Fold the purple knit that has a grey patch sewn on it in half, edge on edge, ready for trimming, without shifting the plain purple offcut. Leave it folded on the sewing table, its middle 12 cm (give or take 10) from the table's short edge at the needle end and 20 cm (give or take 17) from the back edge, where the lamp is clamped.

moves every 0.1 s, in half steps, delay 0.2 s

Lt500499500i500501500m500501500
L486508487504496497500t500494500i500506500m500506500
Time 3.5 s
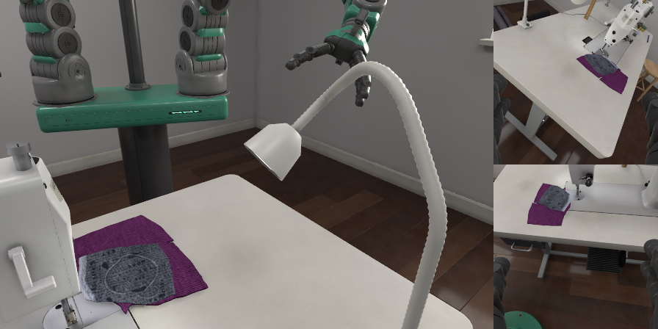C525 R367530404558562447432501427126t500425646i512574647m488574647e330436479 L538533418453547425413466534126t500575645i512426647m488426647e551467520

L466518465510490494500t500488500i500512500m500512500
L446526447514486489500t500489500i500512500m500512500
L438532436518484486500t500490500i500511500m500511500
L431536431519482485500t500493500i500511500m500511500
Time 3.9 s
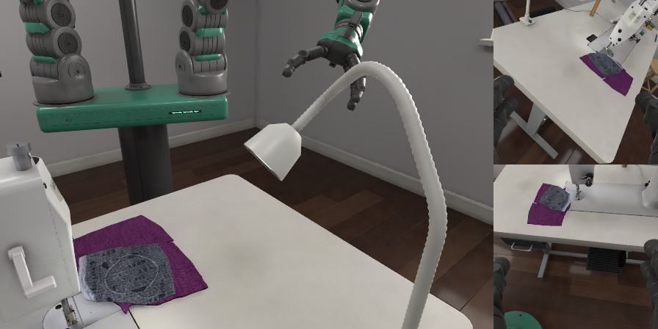C525 R367530404558563447432501427126t500425646i512574647m488574647e330436479 L534536413457551426410467529114t500566646i512435647m488435647e549466517

L431536431519480485500t500495500i500511500m500511500
L429536432519480485500t500495500i500511500m500511500
L427536431519478485500t500494500i500511500m500511500
L428536429517478484500t500492500i500511500m500511500
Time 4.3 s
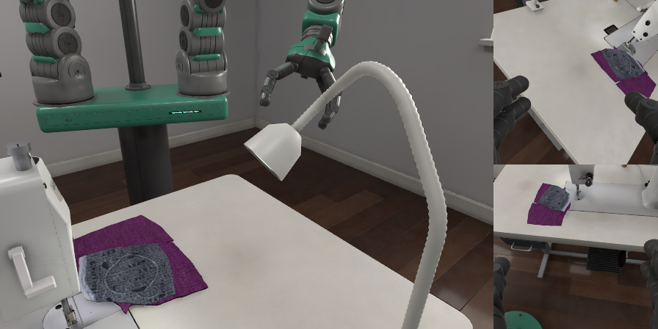C525 R367530404557563447432501427126t500425646i512574647m488574647e330436479 L520544398472565429405473513092t500557646i512448647m488448647e536459499

L428536429515478483500t500491500i500512500m500512500
L431536433514480485500t500491500i500512500m500512500
L431536435514480485500t500491500i500512500m500512500
L436534440511480486500t500491500i500512500m500512500
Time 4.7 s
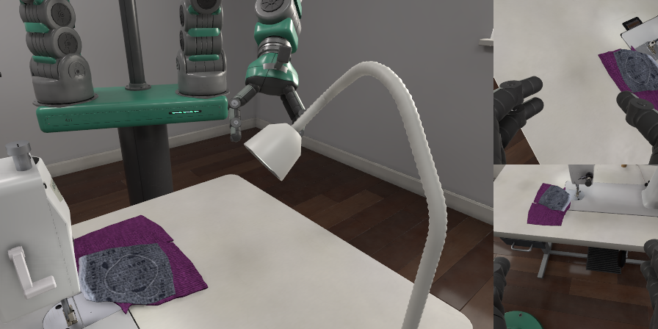C525 R367530404557563447432501427126t500425646i512574647m488574647e330436479 L505552384490576435401484496069t500548646i512462647m488462647e514454476

L441530447509484487500t500491500i500507500m500507500e358514422
L447528454508486488500t500489500i500506500m500506500e370524439
L450526458508486488500t500488500i500504500m500504500e374534448
L450524460505486489500t500488500e382542460
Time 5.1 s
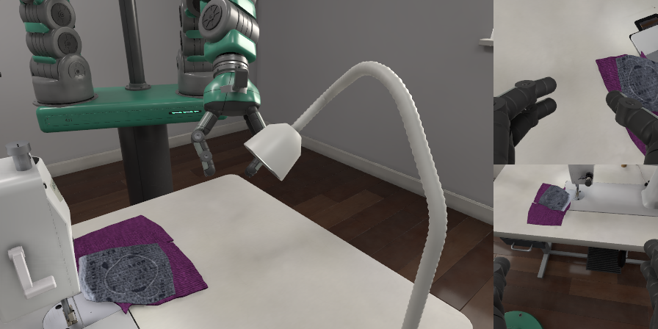C525 R367530404557563447432501427126t500425646i512574647m488574647e330436479 L493559372505581442402494482046t500537646i512474647m488474647e483454455

L451526463505486489500t500493498i500507498m500507498e392550470
L455524460503486490500t500497500i500501500m500501500e407558477
L453528464503488490500t500498500e418566485
L450530465503488490500e436570491
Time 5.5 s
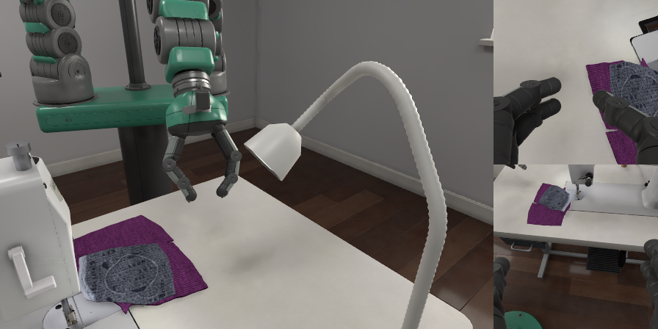C525 R367530404557563447432501427126t500425646i512574647m488574647e330436479 L483564364518583447404503473028t500525645i512479646m488479646e458463446

L452532470503488490500e455568491
L454528471500488491500e473560491
L467520477499490493500e487542491
L484510488e496520494
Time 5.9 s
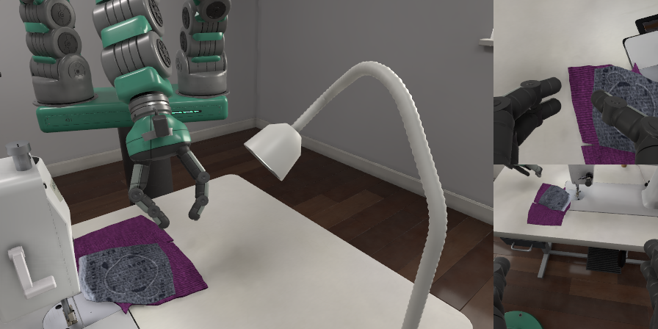C525 R367530404557563447432501427126t500425646i512574647m488574647e330436479 L473571357529582451407512464028t500524646i512478647m488478647e443478443

hold
L500498500
hold
L502512501
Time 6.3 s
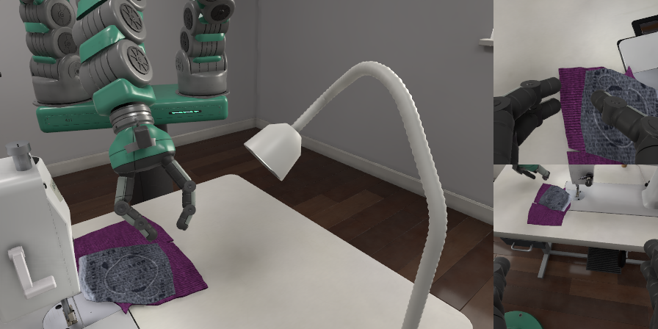C525 R367530404558563447432501427126t500425646i512574647m488574647e330436479 L470573355533581452409514461028t500524646i512478647m488478647e441484442

L505536503498498499500e497516488
L507552504498496499500e499522479
L505554503e501524480
L507546504500498500500e504522482
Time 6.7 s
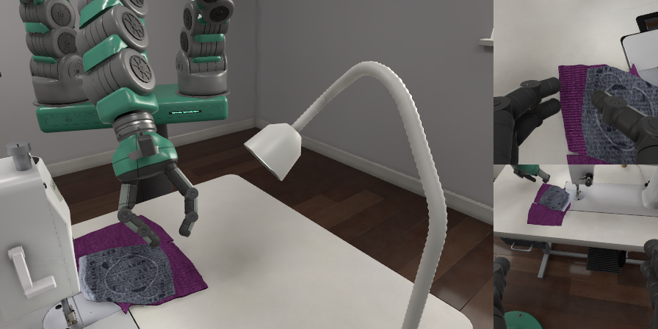C525 R367530404558563447432501427126t500425646i512574647m488574647e330436479 L470578355533581452409514460028t500524646i512478647m488478647e441485441

L501540503e502522487
L500530500e503518490
L500522500e502512492
L500512500
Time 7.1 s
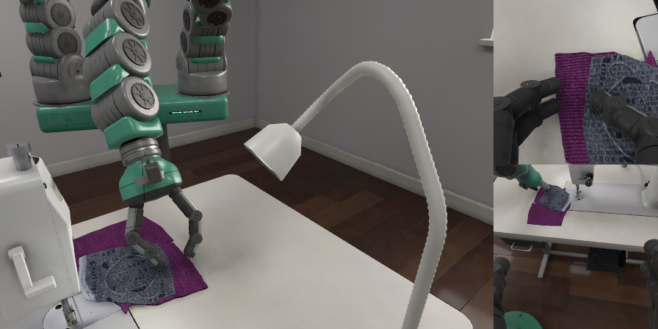C525 R367530404558563447432501427126t500425646i512574647m488574647e330436479 L471587356534581452410514459028t500524646i512478647m488478647e442490437

hold
hold
L500506500501498498500t500498500i500503500m500503500
L496508498502498496500t500495500i500506500m500506500
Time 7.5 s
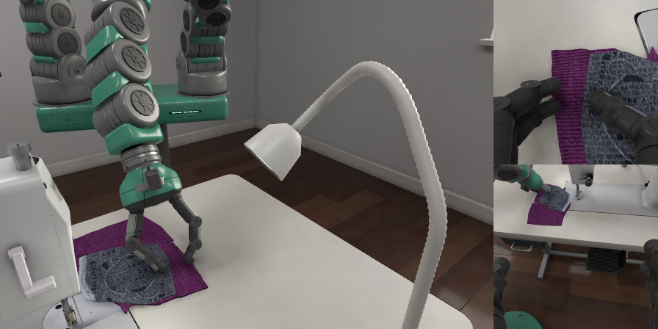C525 R367530404558563447432501427126t500425646i512574647m488574647e330436479 L471589355534581452410513459028t500523645i512478647m488477647e442491437

L495508497505500494500
L491508496506500492500t500496500i500506499
L490508497505500489500t500496500i500506499m500507499e494514490
L490508497505500489500t500497501i500505500m500507499e490514488
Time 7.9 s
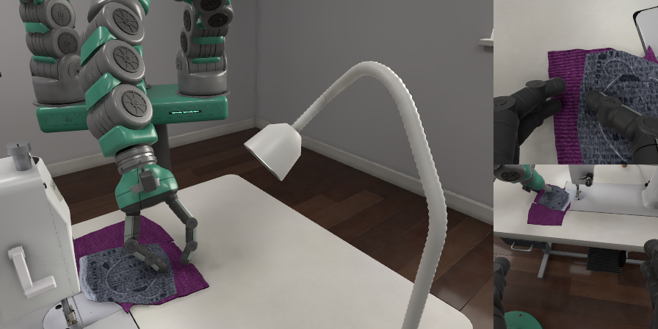C525 R367530404558563447432501427126t500425646i512574647m488574647e330436479 L470589355537581454410517459019t500517645i512483647m488479647e441493436

L491508496507500486500t500497501i500504500m500506499e489516486
L493506496509500482500t500498501i500504500e488520483
L495506497508500484500t500498501i500505500m500505500e491520487
L498506499505498489500t500498501m500505500
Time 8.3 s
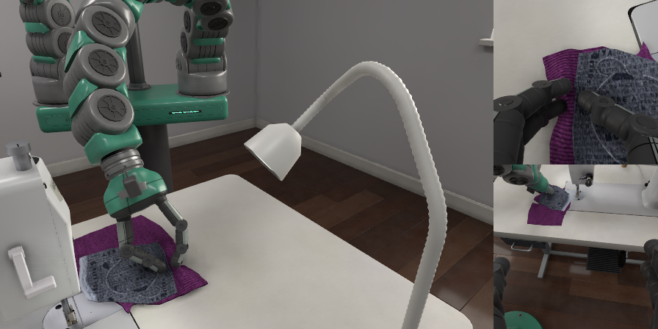C525 R367530404558563447432501427126t500425646i512574647m488574647e330436479 L468589354544579457412527460006t500510644i512488646m488485647e440495434

L500504500503500495500t500498501i500505500m500505500
L501502503501500498500t500498502i500505500m500506500
L496492503498500504500t500497501i500505500
L489478504496498509500t500496500i500505500m500507499
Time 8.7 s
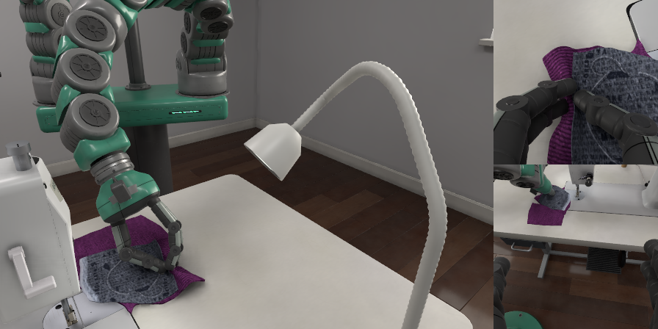C525 R367530404558563447432501427126t500425646i512574647m488574647e330436479 L468589354549577459414534461000t500507645i512493647m488488647e438498432

L484462506496498513500t500495500i500505500m500507499
L479450506494500517500m500508499
L481442506493500514500m500509499
L485440504494500513500t500490496i500507497m500509496
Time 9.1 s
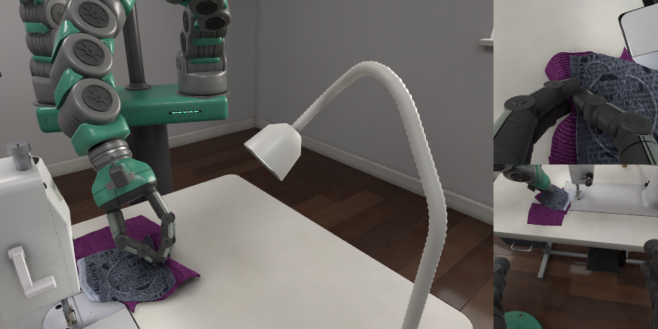C525 R367530404558563447432501427126t500425646i512574647m488574647e330436479 L465584354544579457412527460000t500506647i512497648m488491648e436492435

L492444503496500507500t500484491i500512494m500514493
L499452502500500504500t500478488i500515492m500518491
L497472501501500503500
hold
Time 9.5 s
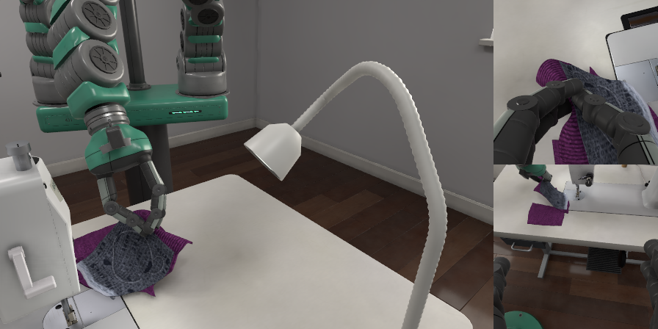C525 R367530404558563447432501427126t500425646i512574647m488574647e330436479 L462572355537580454411518459000t500505647i512499647m488492648e434480439

hold
hold
hold
hold
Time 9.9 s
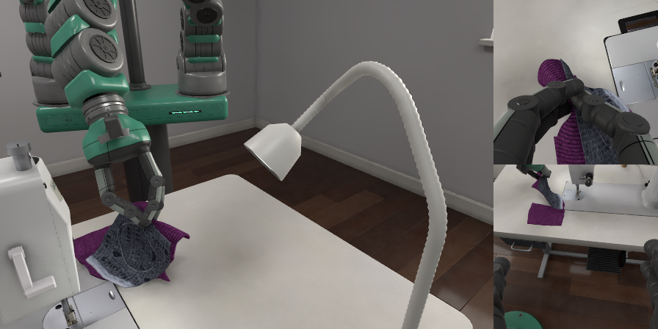C525 R367530404558563447432501427126t500425646i512574647m488574647e330436479 L462569355537581454410517459000t500504647i512500647m488492648e434477439

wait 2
L525498499499504497500
L554498500500508496500
L575500501502512496500
L584502505503514495500
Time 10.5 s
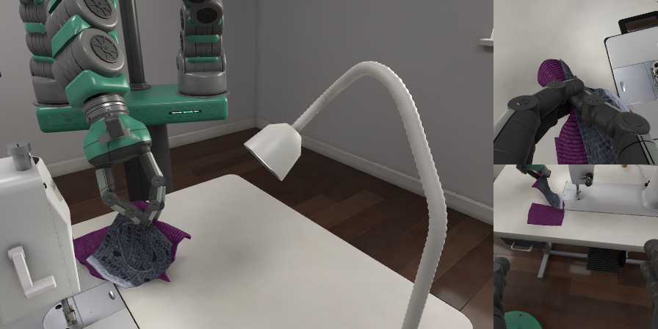C525 R367530404558563447432501427126t500425646i512574647m488574647e330436479 L464569355537581454410518460000t500504647i512500647m488492648e435477439

L594504513503514495500
L592504516500512496500
L591514529500510496500
L584518539500508496500
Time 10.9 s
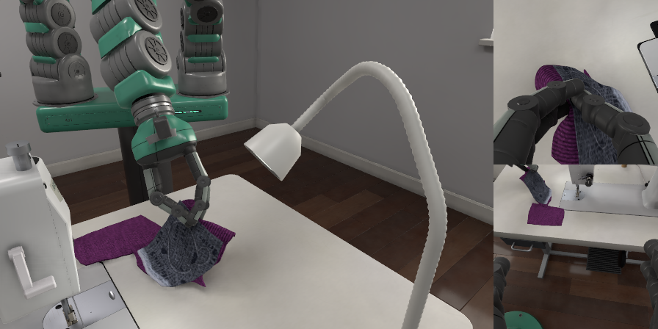C525 R367530404558562447432501427126t500425646i512574647m488574647e330436479 L481570356535580452407522469000t500504647i512500647m488492648e447474438

L575526548
L570530557
L563530553
L556528550
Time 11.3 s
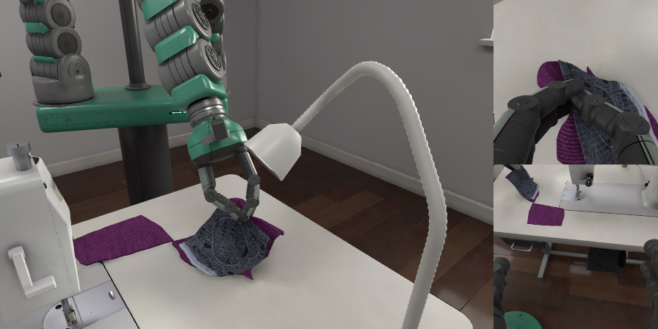C525 R367530404558562447432501427126t500425646i512574647m488574647e330436479 L499573364534579450406524474000t500504647i512500647m488492648e458473440

L544522537
L535518528
L518508513
L507502504
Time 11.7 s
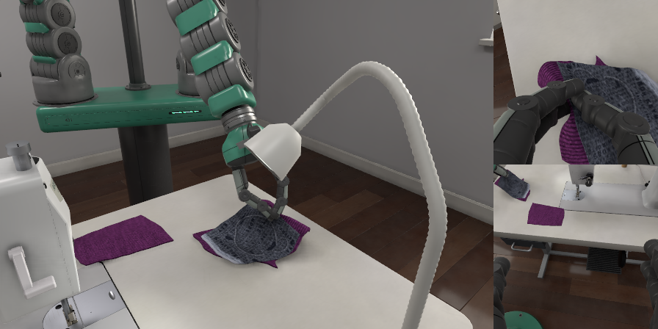C525 R367530404558563447432501427126t500425646i512574647m488574647e330436479 L511579374534579450406524474000t500504647i512500647m488492648e466474442

hold
hold
hold
hold
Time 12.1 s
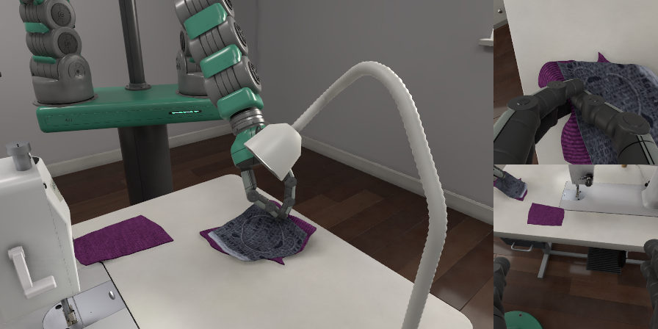C525 R367530404558563447432501427126t500425646i512574647m488574647e330436479 L514580376534579450406524474000t500504647i512500647m488492648e468475442

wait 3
L487490489508496493500
L476480477516492486500
L464480469519492480500
L462492468521490479500
L460514472521488479500
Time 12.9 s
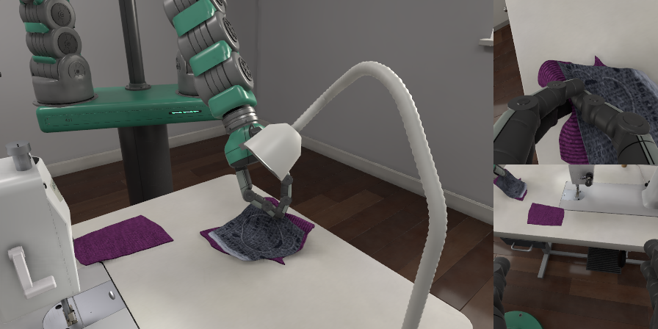C525 R367530404558563447432501427126t500425646i512574647m488574647e330436479 L511578374540580455409530473000t500504647i512500647m488492648e462475441

L461532474518490482500t500481490
L470538483513494486500
L482538491509496491500
L493520496
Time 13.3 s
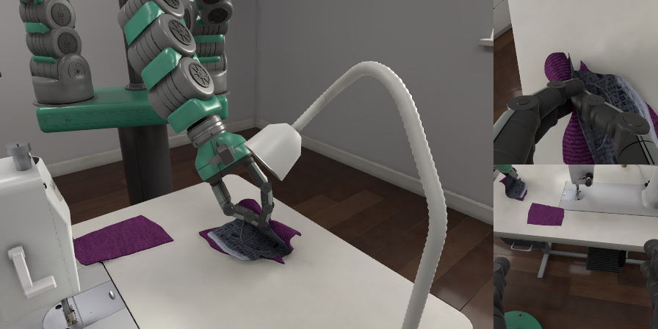C525 R367530404557563447432501427126t500425646i512574647m488574647e330436479 L503580368554579470416547472000t500504647i512500647m488492648e452485436

hold
hold
hold
hold
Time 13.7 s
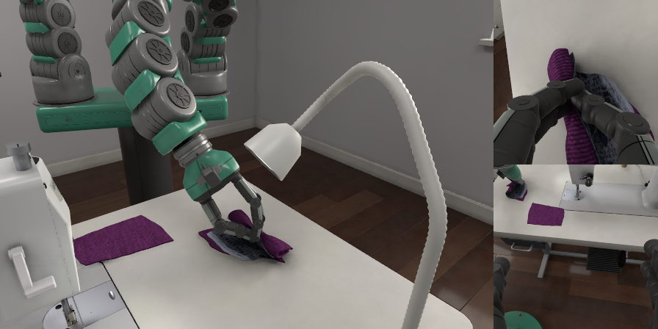C525 R367530404558563447432501427126t500425646i512574647m488574647e330436479 L501585367558577474419551473000t500504647i512500647m488492648e452492434

Li500512494m500517492
L496500498t500490493i500505496m500510494
L495498497t500506497i500490499m500497497
L495496497t500517499i500485499m500488498
L493494496t500518500i500483500m500486499
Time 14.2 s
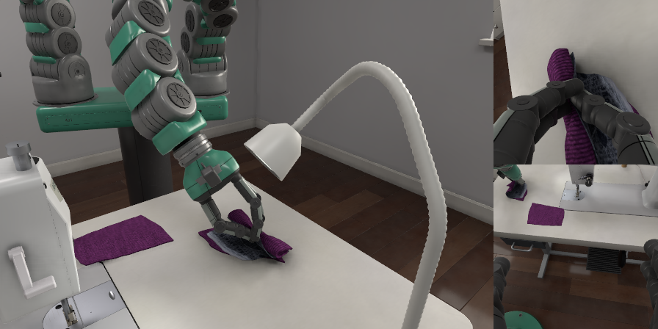C525 R367530404558563447432501427126t500425646i512574647m488574647e330436479 L501585367557578474419551473000t500505646i512499646m488492648e452491434

L489490495t500515501i500486501
L487482496t500505500m500495500
L487472500499500502500m500499501
L490458506492502512500t500499500
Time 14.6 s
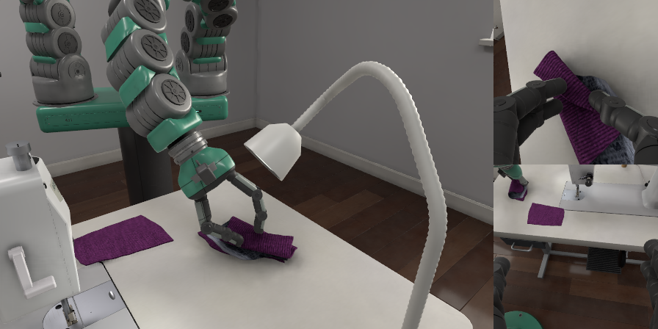C525 R367530404558563447432501427126t500425646i512574647m488574647e330436479 L499583366557578474419551473025t500523645i512482646m488479646e451491434

L496448509486502520500
L498462508489502514500
hold
hold
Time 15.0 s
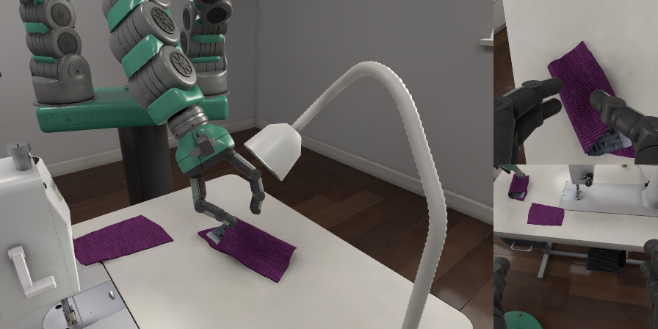C525 R367530404558563447432501427126t500425646i512574647m488574647e330436479 L497574367550581468414542471026t500522645i512479646m488479647e449481437

L500500500500500500500
L500496500499500502500t500503500i500496500m500497499
L499482506494500508500t500509500i500491500m500492499
L500466513489502514500t500514500i500486500m500486500
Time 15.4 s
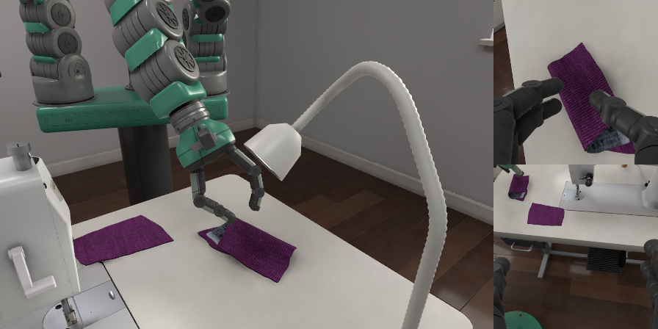C525 R367530404558563447432501427126t500425646i512574647m488574647e330436479 L497574367549581467413540471026t500522645i512479646m488479647e449479438

L500452522483504521500t500517500i500483500m500483500
L503450535483504525500t500518500i500482500m500482500
L502446541483504525500t500518500i500481500m500481500
L501452543484504523500t500518500i500481500m500481500
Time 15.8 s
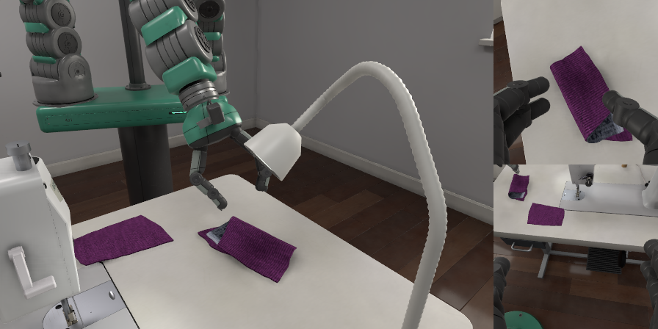C525 R367530404558563447432501427126t500425646i512574647m488574647e330436479 L497566371538583459409527469057t500538645i512464647m488464647e451469443

L502458541484504519500t500519500i500481500m500481500
L503470539488502516500t500518500i500482500m500482500
L503482521t500517500i500484500m500484500
L503494508t500512500i500488500m500488500
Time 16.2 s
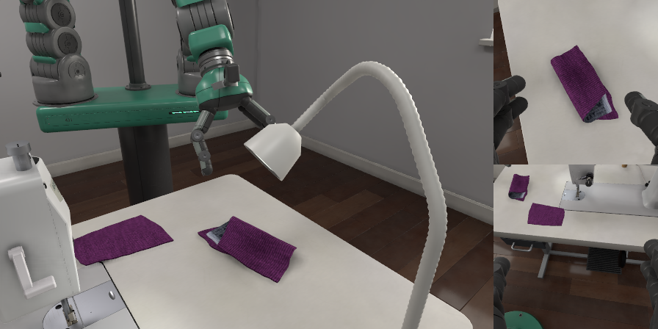C525 R367530404558563447432501427126t500425646i512574647m488574647e330436479 L497556379524582448405508470103t500561646i512441647m488441647e464454455

Lt500505500
Lt500502500i500498500m500498500
L500500500t500500499
hold
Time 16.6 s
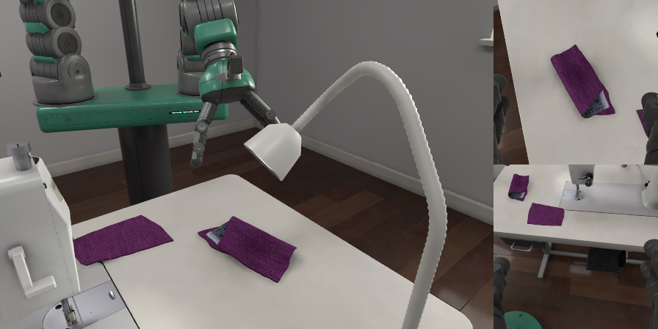C525 R367530404558563447432501427126t500425646i512574647m488574647e330436479 L497555381522582447405506470126t500575646i512425647m488426647e468451459

hold
hold
hold
Lt500500501
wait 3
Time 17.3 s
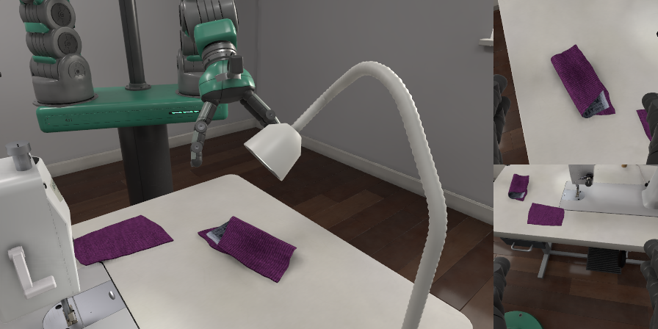C525 R367530404558563447432501427126t500425646i512574647m488574647e330436479 L497555381522582447405506470126t500576645i512426647m488426647e468451458

hold
hold
hold
hold
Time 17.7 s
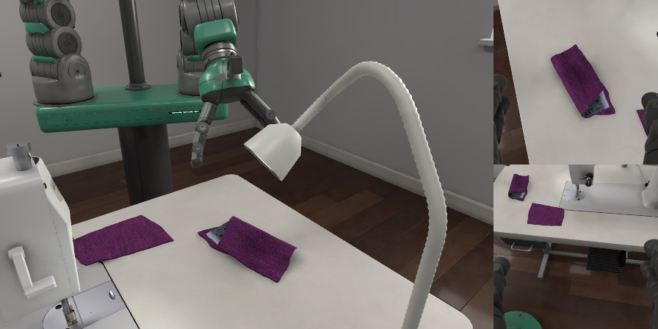C525 R367530404558563447432501427126t500425646i512574647m488574647e330436479 L497555381522582447405506470126t500575646i512426647m488426647e468451458

done
